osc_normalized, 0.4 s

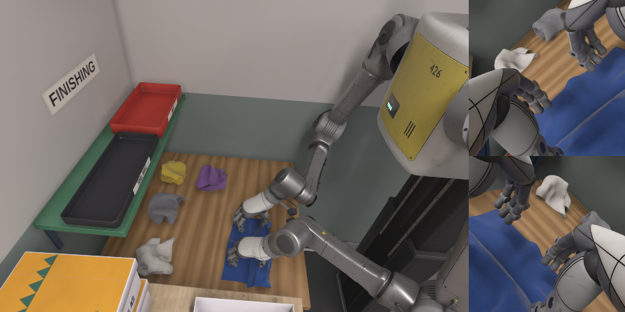R 442 15 59, -2 0 -100, 98 21 -2, 56, tips 13 14 134, 25 87 136, 7 86 136, -11 87 132. L 447 143 59, -2 0 -100, -98 20 2, 60, tips 12 -13 134, 25 -89 135, 7 -89 136, -11 -89 131. Base. Camera 495 572 885, 3 -75 -66, -100 -8 4

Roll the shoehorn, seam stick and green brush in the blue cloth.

[0.166, 0.001, 0.001, -0.003, 0.035, -0.053, -0.07, 0.000, 0.000, 0.000, 0.000, 0.000, 0.000, 0.000, 0.000, 0.000, 0.000, 0.000, 0.000, 0.183, 0.030, 0.003, 0.006, 0.019, 0.020, -0.16, 0.000, 0.000, 0.000, 0.000, 0.000, 0.000, 0.000, 0.000, 0.000, 0.000, 0.000, 0.000, 0.000, 0.000, 0.000]
